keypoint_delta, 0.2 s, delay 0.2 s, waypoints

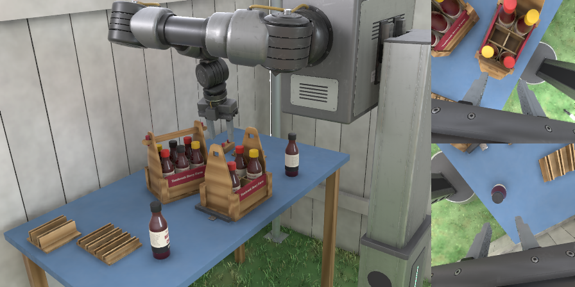R 276 460 1505, 1 100 0, -47 0 88, 42. L -6 460 1208, 8 98 15, 89 0 -46, 52. Base. Camera 741, -2 37 93, 100 5 0

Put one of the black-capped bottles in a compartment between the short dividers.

R500500501501500500500500499 L427519427491502498481502474 B500500500
